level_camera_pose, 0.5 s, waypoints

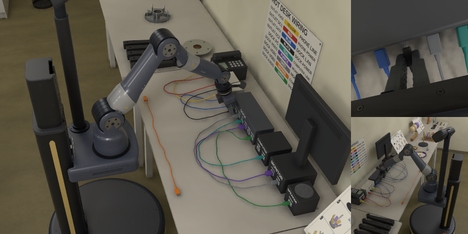R 284 1242 1514, 31 95 8, 26 0 -97, 11. Base. Camera 1280, 1 65 76, 100 -2 0
R571811628531595508526500403011 B500500500

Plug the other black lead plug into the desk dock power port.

R575810629531595508526500403000
